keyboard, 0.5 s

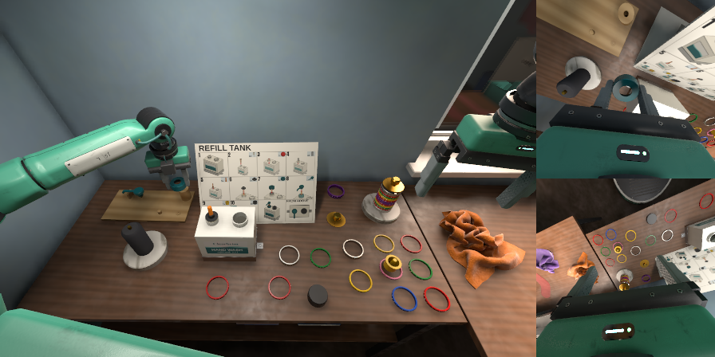R 305 277 242, 0 100 0, -98 0 19, 110. L -280 530 505, -1 100 0, 97 1 24, 45. Base. Camera 750, 0 71 70, 100 0 0

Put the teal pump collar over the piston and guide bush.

L> d32 r14 s26 q21 x3
